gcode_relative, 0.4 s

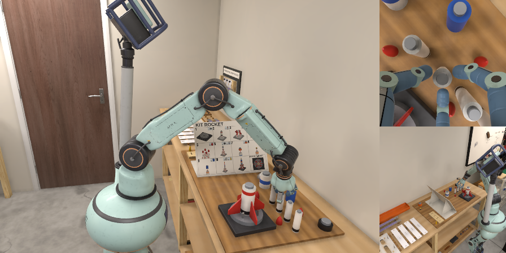R 579 -126 962, 30 33 -90, 33 -92 -22, 33, tips 0 -24 146, 21 12 145, -22 13 146. Base. Camera -32 -922 1595, 23 91 -34, 97 -23 2

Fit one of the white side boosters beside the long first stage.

G91 G1 X0.2 Y-0.3 Z-4.1 A0.0 B0.0 C0.0 S8.8
M100 (thumb) 0.0 5.0 -1.8
M100 (index) -6.7 -4.2 -2.3
M100 (middle) 5.9 -3.7 -2.3
